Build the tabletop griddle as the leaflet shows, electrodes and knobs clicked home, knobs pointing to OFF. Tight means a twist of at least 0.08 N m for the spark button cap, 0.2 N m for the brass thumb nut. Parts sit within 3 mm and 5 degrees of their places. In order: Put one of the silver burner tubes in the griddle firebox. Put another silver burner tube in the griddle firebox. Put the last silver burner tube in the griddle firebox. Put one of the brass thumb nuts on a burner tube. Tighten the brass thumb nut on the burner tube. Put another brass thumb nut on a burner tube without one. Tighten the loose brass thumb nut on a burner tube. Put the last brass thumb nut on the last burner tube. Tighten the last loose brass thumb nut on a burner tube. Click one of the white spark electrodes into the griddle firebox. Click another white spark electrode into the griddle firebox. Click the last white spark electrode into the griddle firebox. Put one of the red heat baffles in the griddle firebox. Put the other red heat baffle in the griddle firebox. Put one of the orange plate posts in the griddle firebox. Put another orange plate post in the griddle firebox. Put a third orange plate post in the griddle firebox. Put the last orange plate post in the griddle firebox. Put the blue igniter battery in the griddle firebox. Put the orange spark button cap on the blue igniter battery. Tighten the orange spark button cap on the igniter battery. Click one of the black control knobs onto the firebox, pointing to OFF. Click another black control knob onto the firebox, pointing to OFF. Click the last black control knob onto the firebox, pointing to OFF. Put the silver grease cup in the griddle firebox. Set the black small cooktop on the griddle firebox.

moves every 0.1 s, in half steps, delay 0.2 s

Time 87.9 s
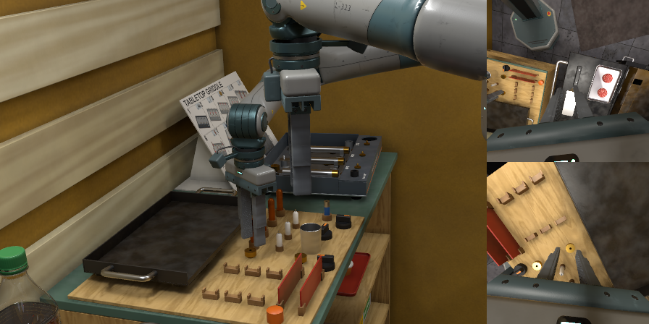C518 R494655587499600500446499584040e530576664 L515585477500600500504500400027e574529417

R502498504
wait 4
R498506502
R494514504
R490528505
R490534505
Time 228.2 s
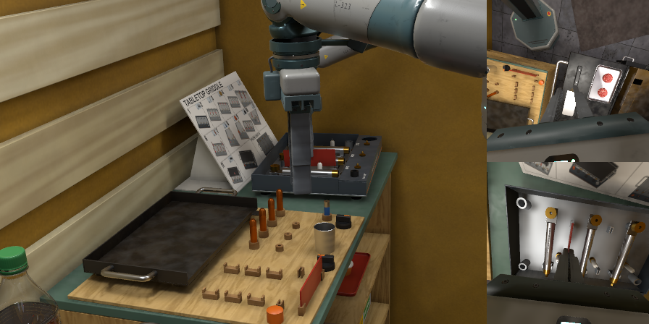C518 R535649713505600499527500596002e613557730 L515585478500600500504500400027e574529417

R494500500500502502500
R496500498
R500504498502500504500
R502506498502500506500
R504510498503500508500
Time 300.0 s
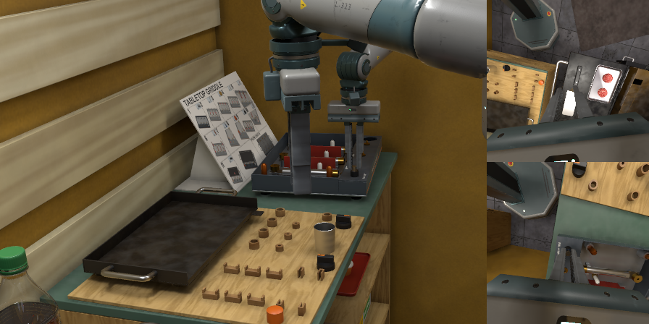C518 R562646675500600500404500527012e620554731 L515585478500600500504500400027e574529418

hold
hold
hold
hold
R502498498500500500518
hold
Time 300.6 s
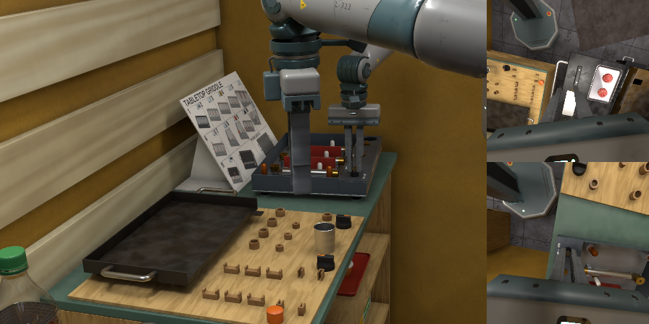C518 R562648675500600500404500527012e620554731 L515585478500600500504500400027e574529418

hold
hold
R502492500
R502480500
R499462492
R490440479
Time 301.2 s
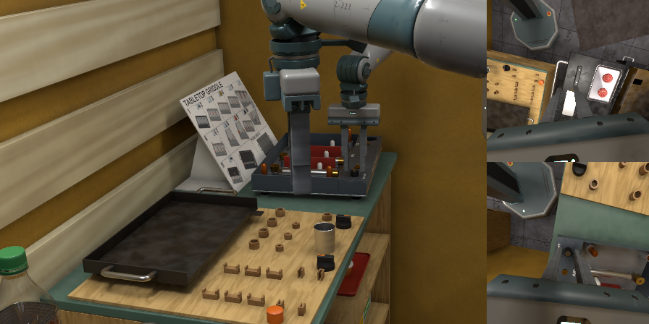C518 R562647675500600500404500527030e620554731 L515585478500600500504500400027e574529418

R476434446
R456442405500498500500
R441460370500496500500e337568467
R432478351500494500500e305576446
R427488343500492500516e293570424
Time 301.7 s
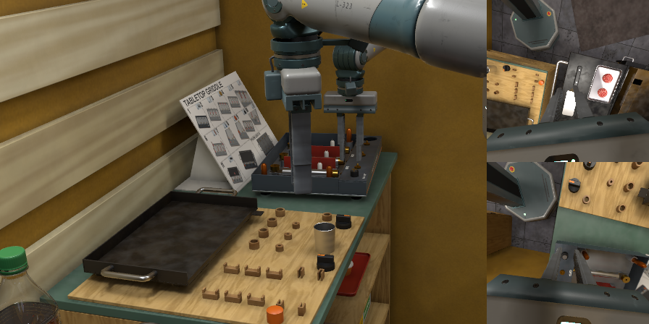C518 R556637663500600500404500527030e608560729 L515584478500600499504499400027e574529418

R427492339500488500500
R429494337500486502500
R431496337500484502500
R431498337500484502500
R430498335500484500500
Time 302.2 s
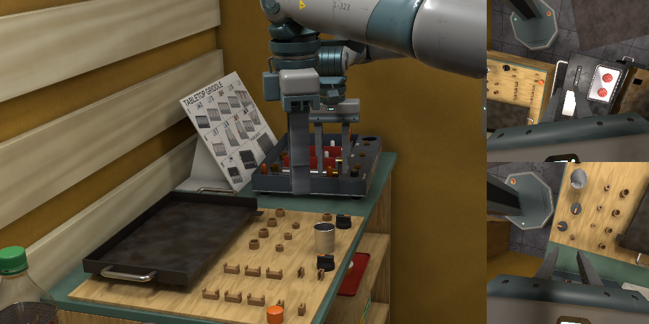C518 R541635631500600500402500519046e568573711 L515585478500600499504499400027e574529418

R434498335500484500500e361528347
R438498334500484500500e377518343
R442498332498484502500e393512340
R446498332498484502500
R450498331498484502500
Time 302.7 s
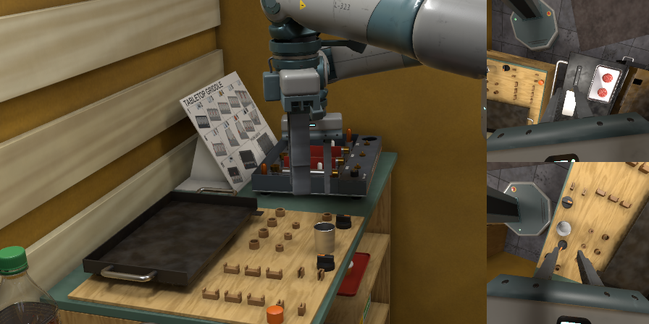C518 R527635599501600501400501508046e540578681 L515585477500600500504500400027e574529417

R452496331498484502500
R456498331498484502500
R456498331498484502500
R456498331498484502500
R454500331498486502500
